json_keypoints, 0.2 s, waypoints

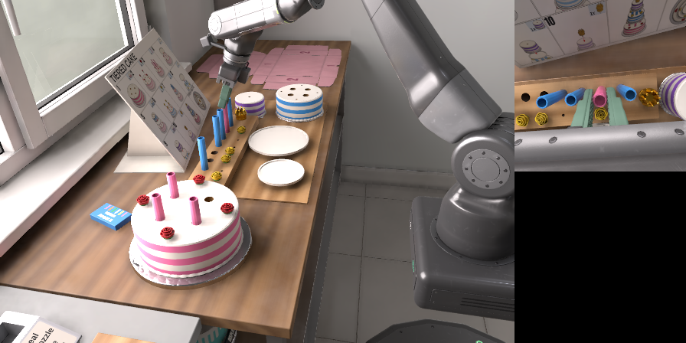R 668 -346 123, 34 0 -94, 1 -100 0, 17. Base. Camera 282 734 612, 23 -81 -53, -97 -24 -6
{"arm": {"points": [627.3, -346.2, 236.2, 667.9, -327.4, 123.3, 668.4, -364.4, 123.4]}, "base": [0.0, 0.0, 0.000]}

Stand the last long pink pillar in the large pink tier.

{"arm": {"points": [627.2, -346.1, 237.0, 668.0, -330.3, 124.2, 668.3, -361.4, 124.2]}, "base": [-0.1, 0.0, 0.000]}
